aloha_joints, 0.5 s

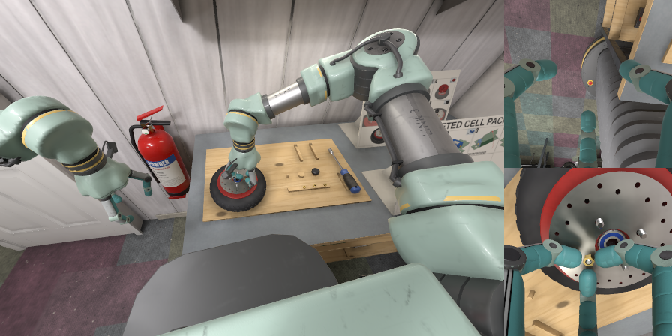R joints 106 20 -119 106 -102 75 -138, 460 -75 76, 0 0 -100, 96 29 0, 16, tips 0 -16 132, 14 8 132, -14 8 132. L joints 99 54 -94 127 -119 109 -20, 393 241 148, 1 0 -100, 54 -84 0, 70, tips 0 43 147, 37 -21 147, -37 -21 147. Torso joints 384. Base. Head -13 49. Camera 102 -16 555, 63 -14 -76, -22 -98 0
[1.732, 0.949, -1.637, 2.217, -2.076, 1.900, -0.345, 0.49, 0.000, 0.043, 0.147, 0.037, -0.021, 0.147, -0.037, -0.021, 0.147, 1.854, 0.351, -2.079, 1.855, -1.785, 1.313, -2.404, 0.11, 0.000, -0.016, 0.132, 0.014, 0.008, 0.132, -0.014, 0.008, 0.132, 0.384, 0.000, 0.000, 0.000, -0.220, 0.861]

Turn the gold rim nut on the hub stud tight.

[1.732, 0.949, -1.637, 2.217, -2.076, 1.900, -0.345, 0.49, 0.000, 0.043, 0.147, 0.037, -0.021, 0.147, -0.037, -0.021, 0.147, 1.857, 0.347, -2.086, 1.853, -1.778, 1.307, -2.509, 0.02, 0.000, -0.008, 0.132, 0.008, 0.005, 0.132, -0.008, 0.005, 0.132, 0.384, 0.000, 0.000, 0.000, -0.220, 0.861]
